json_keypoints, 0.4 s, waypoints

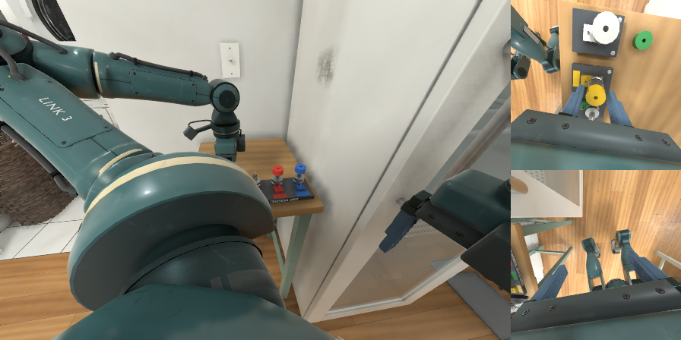R 283 56 167, 0 0 -100, 0 -100 0, 110. L 170 464 83, 0 0 -100, 39 92 0, 42. Base. Head 65 36. Camera 67 79 379, 34 73 -59, 90 -43 0
{"right": {"points": [282.8, 56.3, 287.2, 282.8, 121.3, 167.2, 282.7, -8.7, 167.3]}, "left": {"points": [169.7, 464.2, 203.1, 181.8, 492.2, 83.0, 157.4, 435.4, 83.2]}, "base": [0.0, 0.0, 0.000], "head": [1.130, 0.630]}

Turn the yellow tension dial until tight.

{"right": {"points": [282.8, 56.3, 287.1, 282.7, 121.3, 167.1, 282.7, -8.7, 167.2]}, "left": {"points": [169.5, 464.0, 203.5, 178.7, 488.9, 83.4, 160.5, 438.3, 83.6]}, "base": [-0.2, 0.1, 0.000], "head": [1.129, 0.630]}
